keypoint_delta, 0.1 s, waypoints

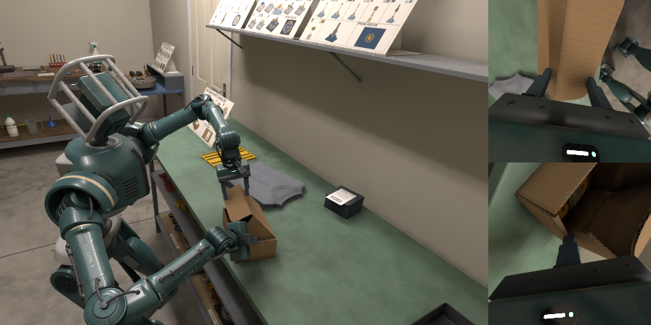R 58 687 791, 50 56 66, -15 -70 70, 0. L -3 600 936, 15 99 2, -97 15 -21, 67. Base. Camera 781, 2 45 89, 100 -4 0

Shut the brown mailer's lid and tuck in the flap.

R499504502500504496500504497 L508517495493500501503500500 B500500500
